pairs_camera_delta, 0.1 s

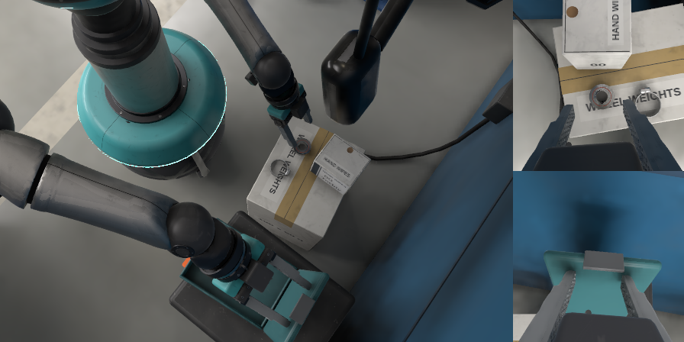R 55 197 753, 62 54 56, -53 82 -21, 52. L 97 -91 1111, 30 42 86, -54 82 -21, 56. Camera 1473, 0 -25 -97

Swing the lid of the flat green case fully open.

R: position x=+8 y=+4 z=-1 rotation rx=-0.1 ry=+0.0 rz=+0.0
